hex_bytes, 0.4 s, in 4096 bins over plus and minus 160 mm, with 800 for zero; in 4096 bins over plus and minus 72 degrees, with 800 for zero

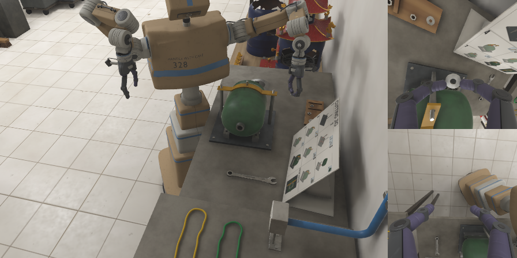R -307 732 1119, -1 100 3, 25 -3 97, 69, tips 0 -44 146, 0 43 147. L 411 853 1195, -6 97 -24, 11 -23 -97, 22, tips 0 21 130, 0 -17 130. Base. Camera 1066, -4 65 76, 100 6 0

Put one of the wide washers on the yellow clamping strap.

80C7FD80280080080072B800800800800800800457659602966846A0FF23800800800800800800800800800
